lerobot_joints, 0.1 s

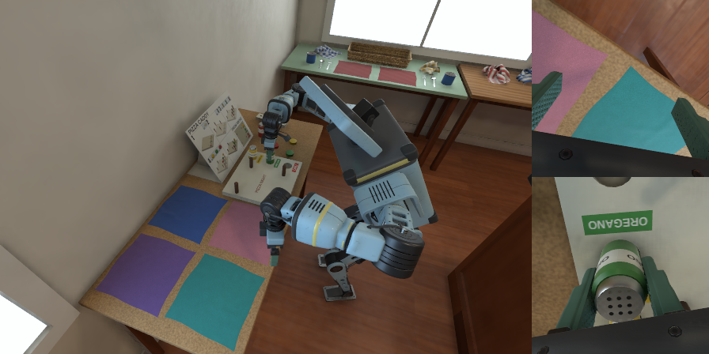R joints 131 53 -92 118 -84 92 -103, 460 -238 865, -1 0 -100, 21 98 0, 42. L joints 0 126 41 105 119 -84 36, 484 353 973, 0 0 -100, 0 100 0, 110. Torso joints 300. Base. Camera 546 836 1749, -5 -72 -69, -100 4 3
{"right_j1.pos": 131.5, "right_j2.pos": 53.5, "right_j3.pos": -92.1, "right_j4.pos": 117.9, "right_j5.pos": -83.9, "right_j6.pos": 91.6, "right_j7.pos": -103.5, "right_grip.pos": 38, "left_j1.pos": 0.0, "left_j2.pos": 126.0, "left_j3.pos": 41.2, "left_j4.pos": 104.6, "left_j5.pos": 118.7, "left_j6.pos": -84.2, "left_j7.pos": 35.5, "left_grip.pos": 100, "t1.pos": 300.4, "forward.pos": 0.0, "left.pos": 0.0, "turn_left.pos": 0.0}

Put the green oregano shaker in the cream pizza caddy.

{"right_j1.pos": 131.3, "right_j2.pos": 53.4, "right_j3.pos": -92.1, "right_j4.pos": 117.9, "right_j5.pos": -83.8, "right_j6.pos": 91.6, "right_j7.pos": -103.4, "right_grip.pos": 29, "left_j1.pos": 0.0, "left_j2.pos": 126.0, "left_j3.pos": 41.2, "left_j4.pos": 104.6, "left_j5.pos": 118.7, "left_j6.pos": -84.2, "left_j7.pos": 35.5, "left_grip.pos": 100, "t1.pos": 300.4, "forward.pos": -0.1, "left.pos": -0.1, "turn_left.pos": 0.0}
